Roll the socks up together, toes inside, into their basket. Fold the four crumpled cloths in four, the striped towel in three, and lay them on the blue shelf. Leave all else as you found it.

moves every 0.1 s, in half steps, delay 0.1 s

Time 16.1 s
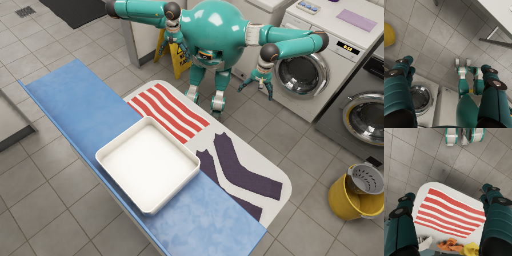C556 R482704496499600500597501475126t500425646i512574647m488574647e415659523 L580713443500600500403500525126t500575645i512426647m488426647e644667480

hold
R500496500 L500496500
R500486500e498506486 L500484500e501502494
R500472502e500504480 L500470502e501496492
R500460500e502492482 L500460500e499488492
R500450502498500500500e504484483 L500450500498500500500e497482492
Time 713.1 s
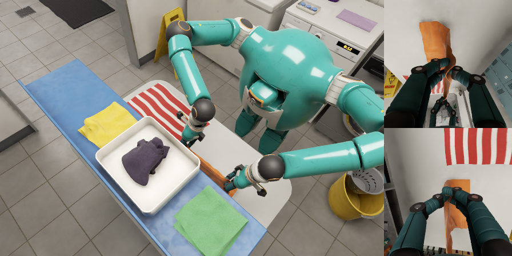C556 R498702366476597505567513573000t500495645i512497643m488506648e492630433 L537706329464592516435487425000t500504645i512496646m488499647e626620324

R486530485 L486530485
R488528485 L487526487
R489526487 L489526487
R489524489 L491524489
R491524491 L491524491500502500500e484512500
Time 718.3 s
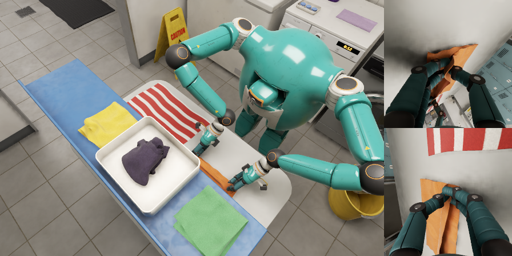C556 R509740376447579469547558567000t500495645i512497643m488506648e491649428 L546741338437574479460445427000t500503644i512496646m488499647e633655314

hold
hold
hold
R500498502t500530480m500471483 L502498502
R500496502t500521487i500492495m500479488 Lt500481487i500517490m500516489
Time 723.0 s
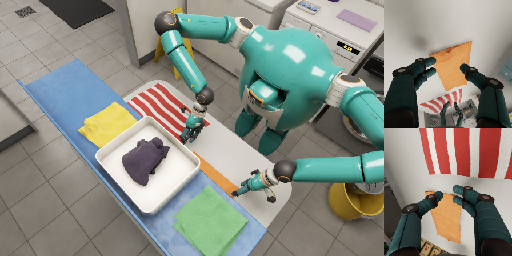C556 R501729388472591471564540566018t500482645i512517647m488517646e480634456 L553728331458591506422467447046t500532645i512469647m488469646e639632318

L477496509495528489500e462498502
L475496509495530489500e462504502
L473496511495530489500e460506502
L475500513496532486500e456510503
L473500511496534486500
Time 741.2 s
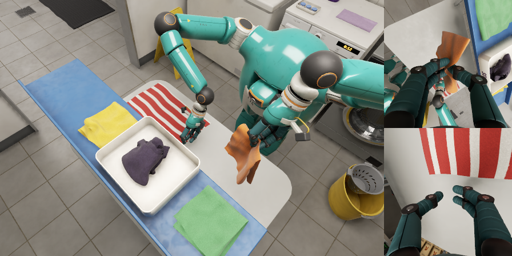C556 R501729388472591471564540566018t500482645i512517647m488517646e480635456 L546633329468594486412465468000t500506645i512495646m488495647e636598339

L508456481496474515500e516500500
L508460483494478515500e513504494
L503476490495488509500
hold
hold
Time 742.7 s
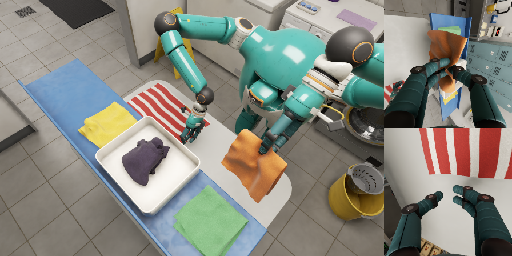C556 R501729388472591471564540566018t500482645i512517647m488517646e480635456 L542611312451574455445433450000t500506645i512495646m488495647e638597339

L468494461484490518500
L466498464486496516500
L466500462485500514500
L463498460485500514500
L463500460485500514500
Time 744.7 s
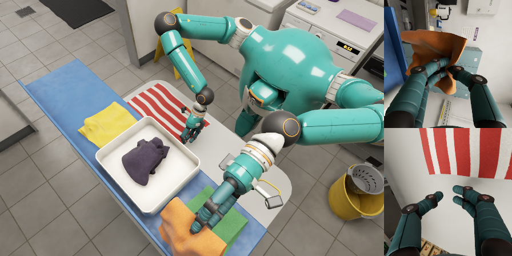C556 R501729388472591471564540566018t500482645i512517647m488517646e480635456 L505609272432521429485402485000t500506645i512495646m488495647e616610333

L477504476493500507500
L477506476495500507500
L477506476495500507500
L479506476493500507500
L477504476493500507500
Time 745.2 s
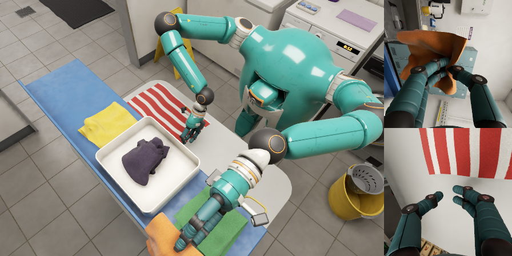C556 R501729388472591471564540566018t500482645i512517647m488517646e480635456 L499610266431513429491401491000t500506645i512495646m488495647e608614333

L478504478494500505500
L486504483496500504500
L495502492498500502500
hold
hold
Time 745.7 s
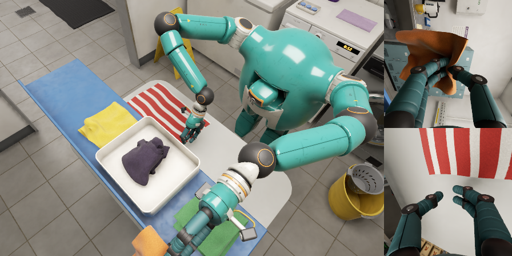C556 R501729388472591471564540566018t500482645i512517647m488517646e480635456 L495611261431507428495400495000t500506645i512495646m488495647e602619333

hold
hold
hold
hold
hold
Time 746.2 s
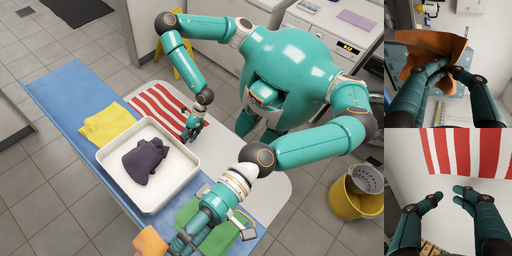C556 R501729388472591471564540566018t500482645i512517647m488517646e480635456 L495611261431507428495400495000t500506645i512495646m488495647e602619334

hold
hold
hold
hold
hold
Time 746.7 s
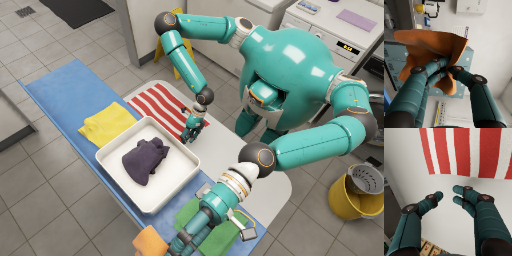C556 R501729388472591471564540566018t500482645i512517647m488517646e480635456 L495611261431507428495400495000t500506645i512495646m488495647e602619334

hold
hold
hold
hold
hold
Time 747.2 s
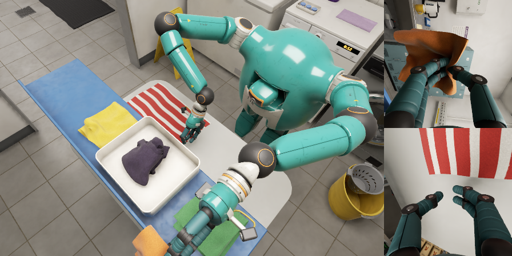C556 R501729388472591471564540566018t500482645i512517647m488517646e480635456 L495611261431507428495400495000t500506645i512495646m488495647e602619334

hold
hold
hold
hold
hold
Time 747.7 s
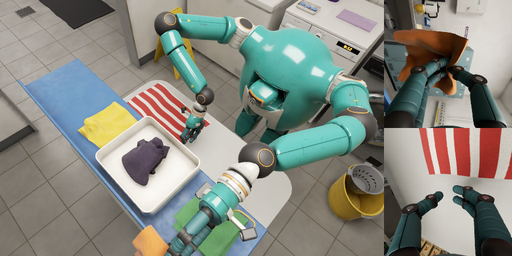C556 R501729388472591471564540566018t500482645i512517647m488517646e480635456 L495611261431507428495400495000t500506645i512495646m488495647e602619334

L496508496502500500500
L491516493502500498500
L491522493502500498500
L493522495504500498500
L496524496504500498500
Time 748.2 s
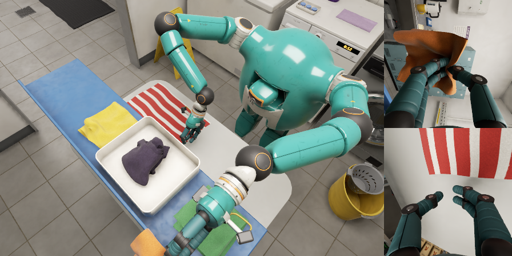C556 R501729388472591471564540566018t500482645i512517647m488517646e480635456 L493614260431509428494400494000t500506645i512495646m488495647e600621334

L496526498504500496500
L498528498506500495500
L500528500506500495500
L505532506507500493500
L511534511511500489500
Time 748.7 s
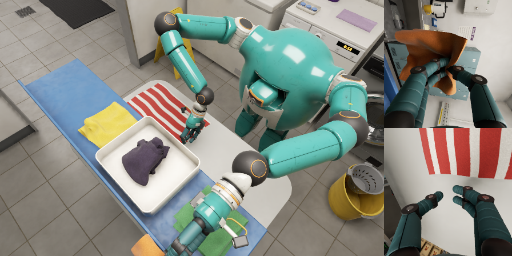C556 R501729388472591471564540566018t500482645i512517647m488517646e480635456 L493621259431514429490401489000t500506645i512495646m488495647e600623333

L516528516513500489500
L521516522513500489500e522476500
L523506526513500489500
L527498527513500487500
L527494529513500487500
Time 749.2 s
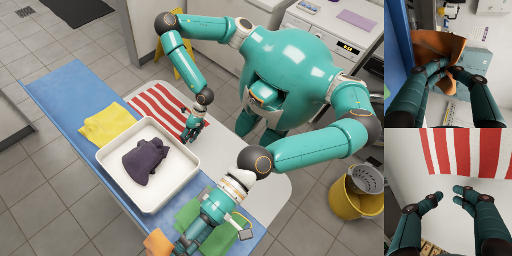C556 R501729388472592471564540566018t500482645i512517647m488517646e480635456 L497627264434529431480404479000t500506645i512495646m488495647e605619332

L527494529513500489500
L525498527511500491500
L523498524509500491500
L521500522507500493500
L520500520508500495500
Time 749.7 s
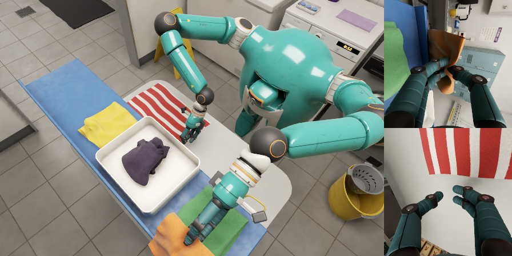C556 R501729388472591471564540566018t500482645i512517647m488517646e480635456 L504627272437542435471409470000t500506645i512495646m488495647e611614332

L518502518506500495500
L516502516505500493500
L514502517505500493500
L512502515506500495500
L509502507
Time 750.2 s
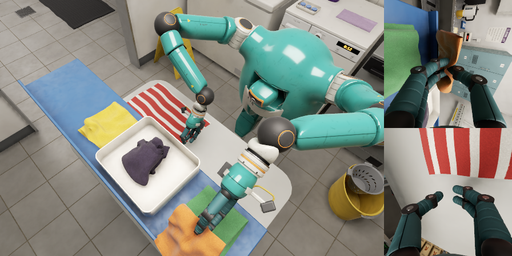C556 R501729388472591471564540566018t500482645i512517647m488517646e480635456 L509627277440549437466413465000t500506645i512495646m488495647e616611332

hold
hold
hold
hold
hold
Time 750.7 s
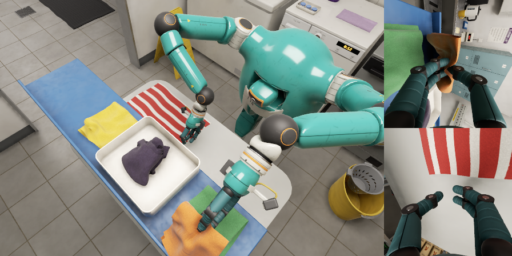C556 R501729388472591471564540566018t500482645i512517647m488517646e480635456 L510627277440550438465414464000t500506645i512495646m488495647e616611332

hold
hold
hold
hold
hold
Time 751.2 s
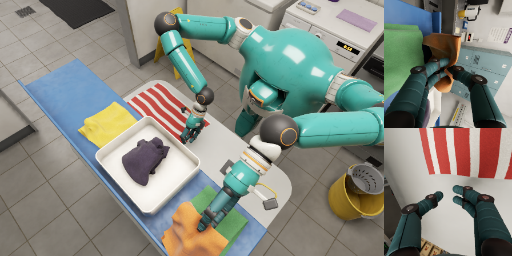C556 R501729388472591471564540566018t500482645i512517647m488517646e480635456 L510627277440550438465414464000t500506645i512495646m488495647e616611332

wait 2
L505502506
L509504513502500498500
L514504515504500496500
L514506515506500495500
L516508516506500495500
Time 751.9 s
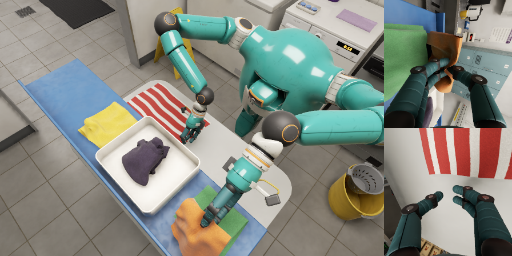C556 R501729388472591471564540566018t500482645i512517647m488517646e480635456 L512628280441552439464415462000t500506645i512495646m488495647e618610332

L518510518506500495500
L518512518506500495500
L518516518506500495500
L516520518506500495500
L516524518506500495500
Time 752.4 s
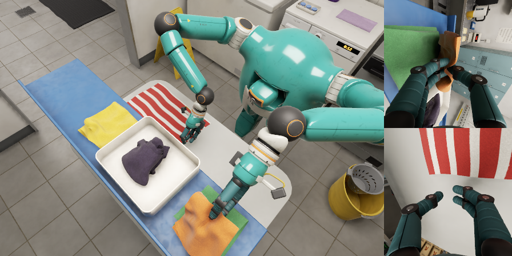C556 R501729388472591471564540566018t500482645i512517647m488517646e480635456 L517632285443558441460418458000t500506645i512495646m488495647e623609331

L516526516506500495500e518496500
L516526514504500496500
L514522515504500496500
L511524511504500496500
L509520509504500498500
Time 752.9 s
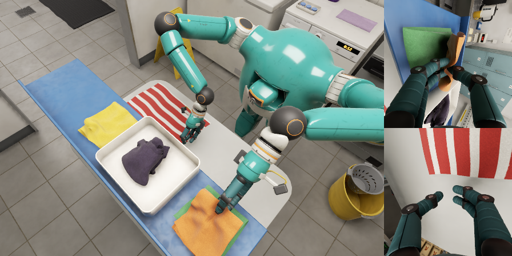C556 R501729388472591471564540566018t500482645i512517647m488517646e480635456 L521639289446562444457422455000t500506645i512495646m488495647e626609331

L509518509
L507516509502500498500
L507516507502500498500
hold
hold
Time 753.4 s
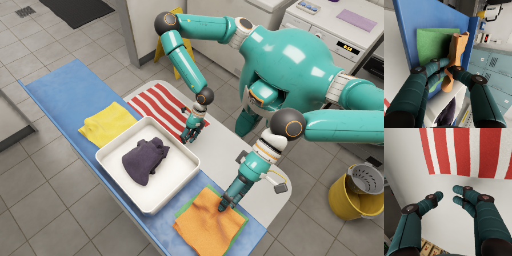C556 R501729388472591471564540566018t500482645i512517647m488517646e480635456 L523643291447564445455423454000t500506645i512495646m488495647e629610330

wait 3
Lt500471481i500524486m500523486
L500498500t500483489i500513492m500512492
L500496500t500502498i500496498m500496498
L500494502t500513501i500487500m500486500
L502494502t500515502i500485501m500485501
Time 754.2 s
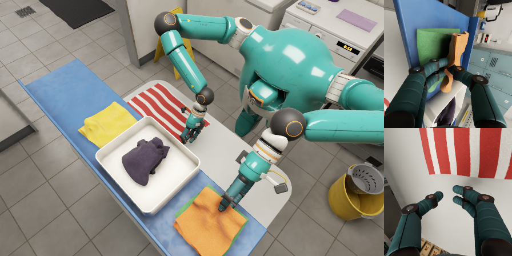C556 R501729388472591471564540566018t500482645i512517647m488517646e480635456 L523643291447564445456423454000t500507644i512493645m488493646e629610330

Lt500514502i500487502m500487501
L502496500t500506501i500494501m500495501
L500496500t500501500i500499500
Lm500501500
hold
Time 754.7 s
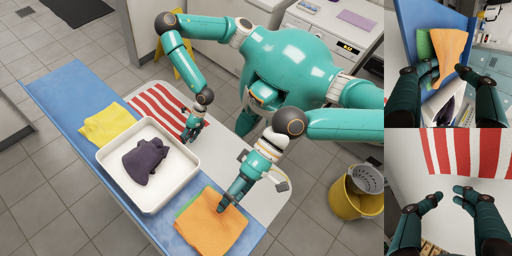C556 R501729388472591471564540566018t500482645i512517647m488517646e480635456 L524642292447564445456423454024t500521646i512480647m488480647e629609330

Li500501500
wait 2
L507498505
L513494513
L516490518
L516490520
L520488520
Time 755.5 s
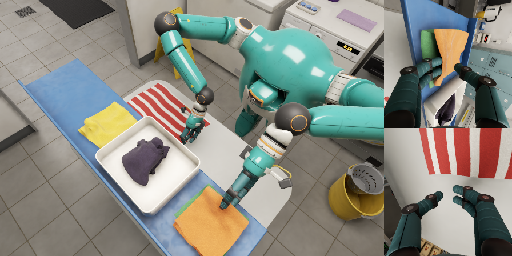C556 R501729388472591471564540566018t500482645i512517647m488517646e480635456 L526640294447564445456423454023t500521646i512481647m488480647e631609330

L522486522
L523484526
L525482527
L525480525e521486510
L523478526
